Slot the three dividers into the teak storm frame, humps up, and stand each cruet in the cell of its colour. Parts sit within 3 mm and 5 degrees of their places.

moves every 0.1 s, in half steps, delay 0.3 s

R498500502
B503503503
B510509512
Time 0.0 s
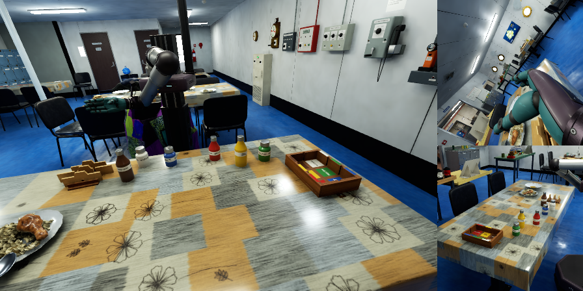C526 R357547479488484402401498513096t515488623i521606624m504606625r487607622l472604602e445509479

B520519524
B530528535
B537535543
B542540549
B544543552
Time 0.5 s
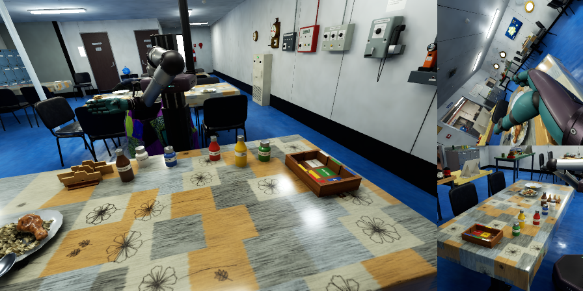C526 R368547468494484402400498506096t515488623i521606624m504606625r487607622l472604602e457509473

B544544553
B542541550
B537536545
B530529537
B522521527
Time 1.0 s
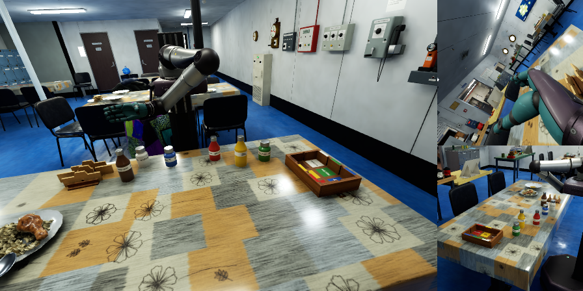C526 R410547436513484402401497488096t515488623i521606624m504606625r487607622l472604602e496509458

B513512515
hold
hold
hold
hold
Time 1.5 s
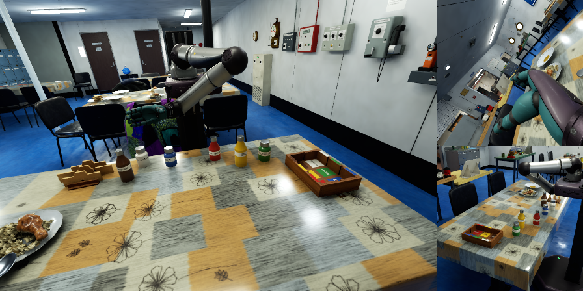C526 R431547425521484404402498479096t515488623i521606624m504606625r487607622l472604602e514509454

hold
hold
hold
hold
Rr500499500
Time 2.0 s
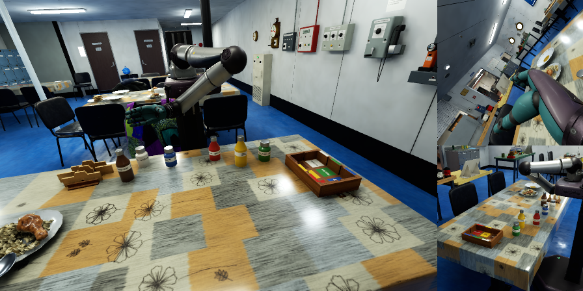C526 R430547425521484404402498479096t515488623i521606624m504606625r487607622l472604602e514509454

Ri501500500m501500500r500482501l500495503
Ri502500500r501452490l503467506
Ri502500500m502500500r502438461l507440489
Rr502457450l507444460
Rl502472455
Rr501498481
Rl501500492
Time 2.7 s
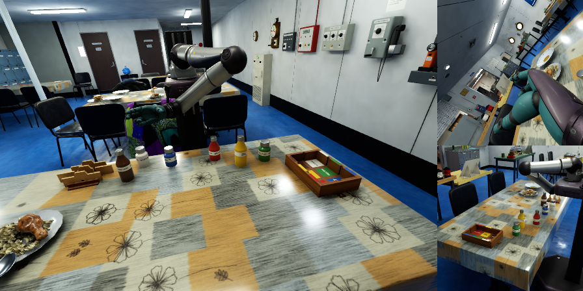C526 R430547425521484404402498479096t515488623i523605624m506606625r489546597l477554601e514509454

R496500499t500504501i500494501m500495500r500500495l501500496
R488500491502502500500t500512501i500485501m500488500
R474502476505504503500t500512501i501486501m500488500
R452504457513510505500t500513500i501489500m500488500l500500499
R429506438521514507500t500512500i500489500m500488500
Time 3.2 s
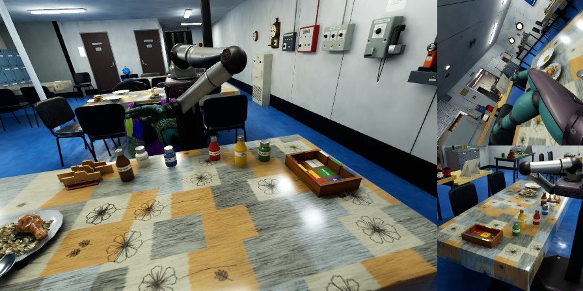C526 R430547424521484403402498479091t515493624i523598626m506601625r490540566l479539561e513509454

R410508432527522506500t500513500i500489500m500488500
R400510432534528505500t500513500i500489500m500488500
R397512444536532504500t500511500i500489500m500488500e460438469
R401514456537534500500t500509500i500494500m500490500
R406514470537536498500t500502500i500495500m500495500
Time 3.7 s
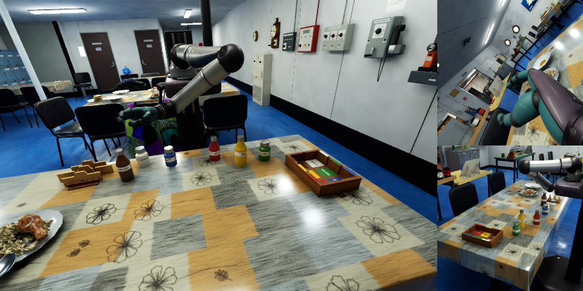C526 R419549414513496401401496487055t515511624i524580626m506583625r490540566l479539560e508505449

R414514482536538495500t500502500i500498500m500497500
R420516491534538493500i500497500
R425516498533540491500t500507499i499496499m500496499r500500498l500500498
R427518505533540489500t500502500i500501500m501500500r501500500l501500500
R430518512532540486500i500502500m500501500r500500501
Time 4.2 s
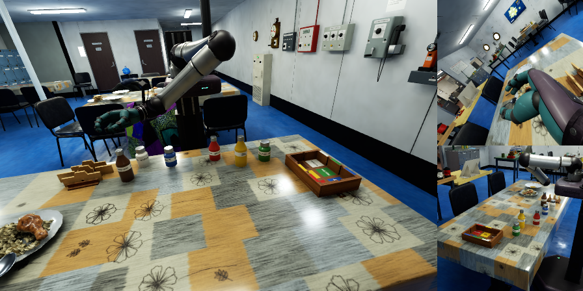C526 R399552406490520403401497510035t515520624i524571626m506571625r490540566l479539560e501493445

R433518516530540484500r500500501l500500501
R436518521528540483500
R438520524528540482500
R439522526527538481500
R441522528527538479500
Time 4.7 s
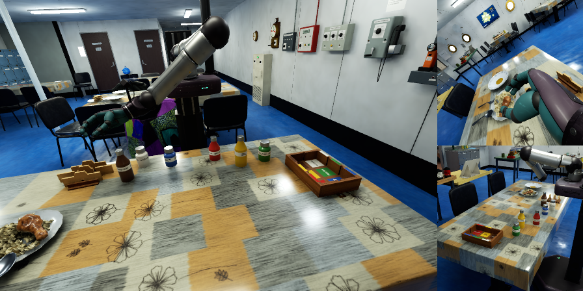C526 R384557408467542415407500536033t515523624i524571625m506571625r490540566l479539560e496484444

R442524533525538479500
R443524535525538477500
R443524537526538475500
R445526537524538472500e454528474
R447528540524536472500e442522473
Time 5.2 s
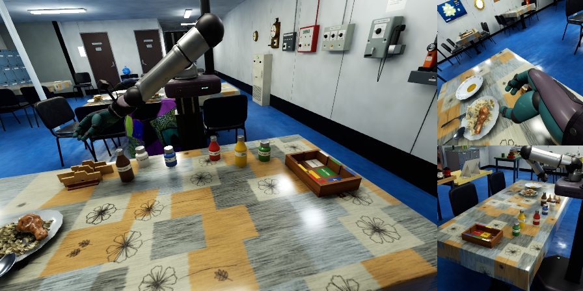C526 R372562414454561435420503559033t515523624i524571625m506571625r490540566l478539560e491486441

R449528540522534472500e430518473
R449530540523534470500e422514473
R448532542523532468500
R448534544524532466500e405520476
R450536545524530466500e405534478
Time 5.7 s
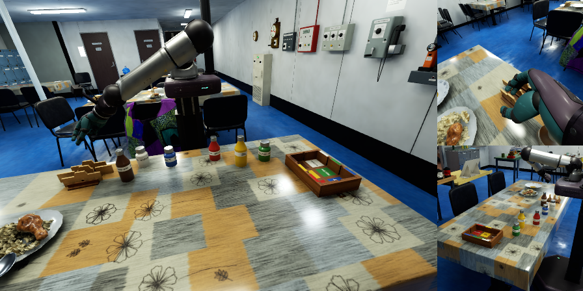C526 R360569423455580461440505580033t515523624i524571625m506571625r490540566l478539560e480489436

R450538545522528464500e397534482
R452542543522526464500e386528488
R454546543520526461500e377526494
R454552541521524459500
R454556541519520459500
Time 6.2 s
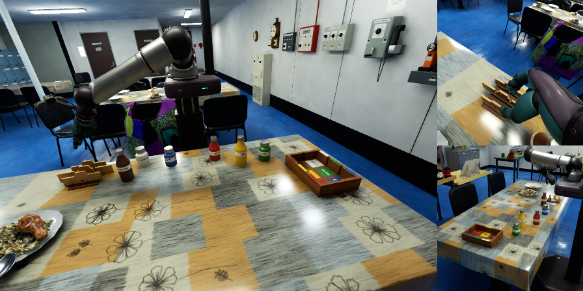C526 R351577431467593481457503590033t515523624i524571625m506571625r490540566l478539560e460494432

R458564536517516461500
R462568533511512466500e388554519
R470566524507508477500
R480558516e452556514
R490538508e478542508
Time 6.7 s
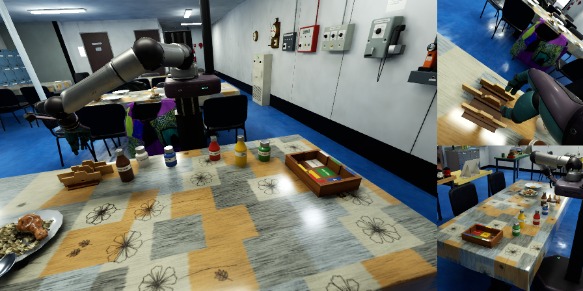C526 R343588439492600498471500596033t515523624i524571625m506571625r490540566l478539560e435502433

R497520505
hold
hold
hold
hold
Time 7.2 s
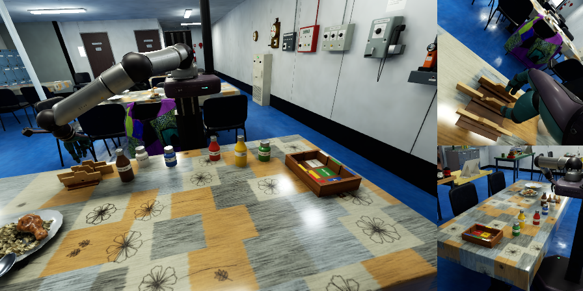C526 R340597442500600500474500596033t515523624i524571625m506571625r490540566l478539560e428510435

hold
hold
R502496502
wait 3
R502514502t500505500i500495500m500495500
R502532502
R502552502t500505500i500495500m500495500
R500562502500498498500i500499500m500499500
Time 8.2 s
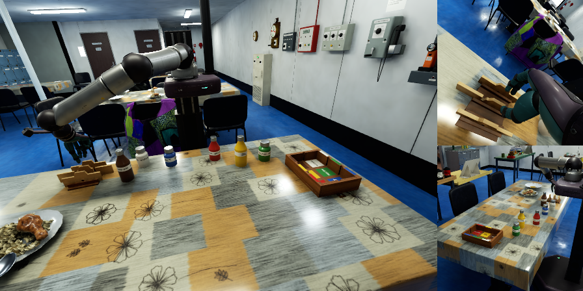C526 R340597442500600500474500596033t515523624i524571625m506571625r490540566l478539560e429510435

R500560502t500507498i500496499m500497499r500500499l501500499
R500550502t500502499i500498499m500499499r500501500
R502532502t500507498i500496499m500496499r500500498l500500498
Rt501510497i499495499m500494498r500500497l500500497
Rt501512497i499494499m500494498
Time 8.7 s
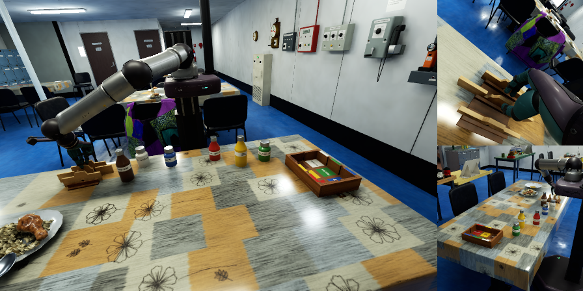C526 R340609442501600500473500596017t515532623i524563625m506564624r490540566l479539559e426517437

Rt500493502i500503501m500503501r500500502l500500502
Rt499489503m500504502r500500502l500500502
Rt499489503i501505501m500504502r500500502
Rt499496501i501501501r500500501l500500501
Rt500500501
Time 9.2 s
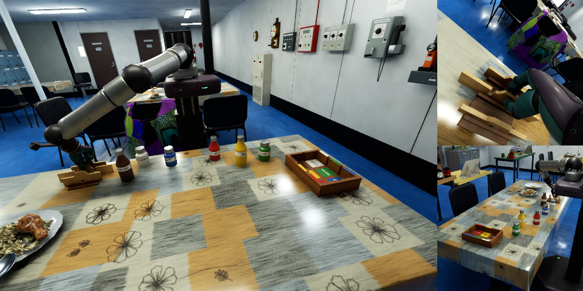C526 R340611442501600500473500596011t516535623i523561625m506562624r490540564l479539558e425518437

Rt500507500i500495500m500495500
Ri500493500
Rt500507500i500493500m500495500
Rt500506500i500493500m500495500
Rt500506500i499493500m500495500
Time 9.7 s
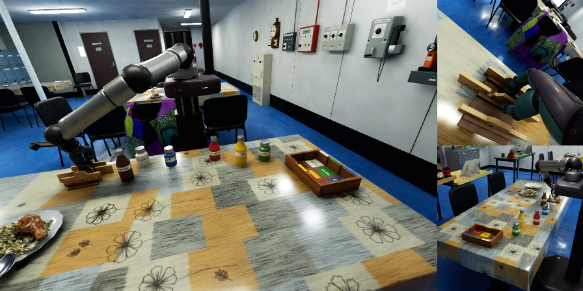C526 R340611442501600500473500596012t515533625i524560626m506561625r490540566l478539560e425518437

Rt500501499i499498499m500495500
Rt500507498i499495498m500499499
Rt501514496i499493497m500497498r500500499l501500499
Rt502521493i498491496m500494496r500500497l501500497
Rt502522492i497489496m500492496
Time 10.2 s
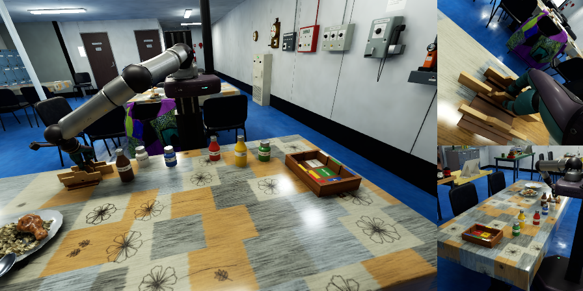C526 R340611442500600500473500596005t515535625i524555626m506555626r490540566l478539560e425518437

Rt502520492m499492496r500500497l501500497
R502488502r500500497l501500497
R502474502r500500497
R500446500
R500426500r500500497l500500498
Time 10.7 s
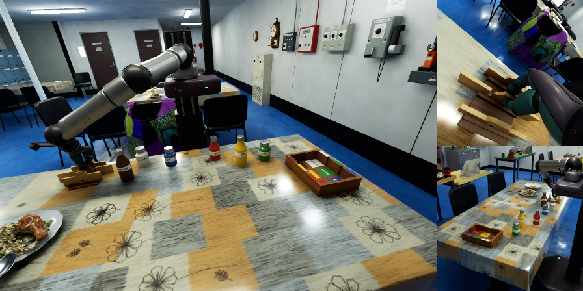C526 R340611442501600500473500596003t515538625i524556626m506556625r490540562l479539556e426518437

R502434500
R502458502
Rr499501499l500501499
hold
hold
